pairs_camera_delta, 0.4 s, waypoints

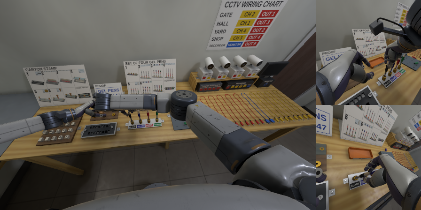R -178 47 650, 0 66 75, 54 -63 56, 17, tips 15 30 125, 24 62 126, 6 62 125, -10 42 58, -22 41 52. L -305 39 607, 72 36 59, -13 91 -40, 10, tips 15 -29 124, 15 -64 125, 7 -44 74, -10 -40 66, -21 -39 60. Base. Head -7 49. Camera 656, 0 -66 -75

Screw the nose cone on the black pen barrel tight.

R: position x=+0 y=+0 z=+0 rotation rx=+0.0 ry=-10.2 rz=-11.6 grip=+1 thumb thumb_x=+0 thumb_y=+0 thumb_z=+0 index index_x=+0 index_y=+1 index_z=+0 middle middle_x=+1 middle_y=+1 middle_z=+0 ring ring_x=+0 ring_y=-1 ring_z=+7 little little_x=+0 little_y=-1 little_z=+6 | L: position x=+0 y=+0 z=+0 grip=+1 thumb thumb_x=+0 thumb_y=+0 thumb_z=+0 index index_x=+0 index_y=+0 index_z=+0 middle middle_x=+0 middle_y=+0 middle_z=-1 little little_x=+0 little_y=+0 little_z=+0 | base forward=+0 left=+0 turn_left=+0.0
